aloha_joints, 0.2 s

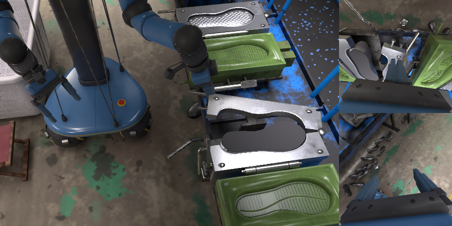R joints -23 -3 113 15 -74 159, 482 12 843, 44 45 -78, 70 -71 -1, 94. L joints 23 21 98 -18 -107 51, 516 475 896, 6 35 -94, -99 15 -1, 5. Torso joints 642. Camera 1068 266 1661, -53 8 -84, 15 99 0
[0.406, 0.371, 1.716, -0.312, -1.872, 0.887, 0.05, -0.396, -0.049, 1.976, 0.256, -1.298, 2.771, 1.00, 0.642]

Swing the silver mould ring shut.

[0.415, 0.234, 1.883, -0.307, -1.906, 0.851, 0.08, -0.396, -0.049, 1.976, 0.256, -1.297, 2.772, 1.00, 0.642]
